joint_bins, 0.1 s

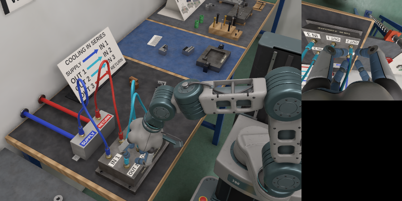R joints -34 104 7 107 4 46 -41, 320 -322 1021, 6 -34 -94, 83 -51 24, 34, tips 0 -27 157, 27 0 157, 0 26 157, -27 0 157. Torso joints 582. Base. Camera 836 32 1833, -63 -36 -69, -50 87 0

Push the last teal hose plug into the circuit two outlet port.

125 129 119 129 130 137 128 54 128 128 128 128 128 128 128 128 128 128 128 128 128 128 128 128
